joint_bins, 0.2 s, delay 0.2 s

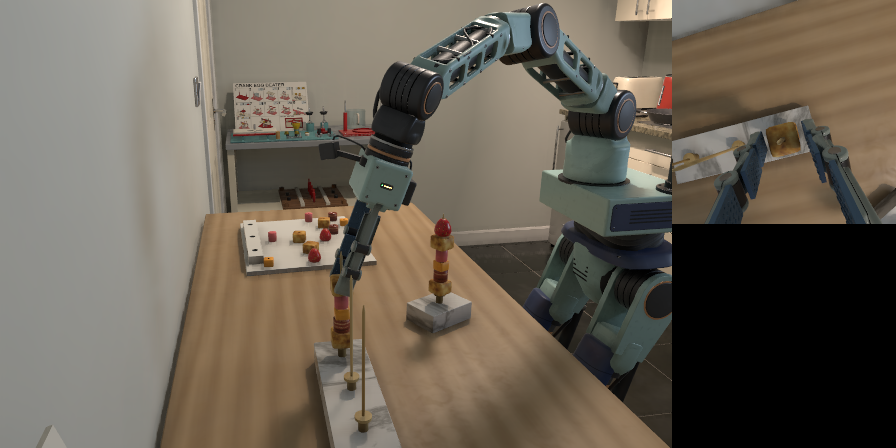R joints -30 58 13 50 -27 59 48, 666 383 171, 34 -1 -94, -2 -100 1, 44. Torso joints 405. Base. Camera 794 1160 504, -14 -94 -31, -99 15 -1

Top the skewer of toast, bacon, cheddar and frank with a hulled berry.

131 121 136 142 120 125 136 80 129 128 128 128
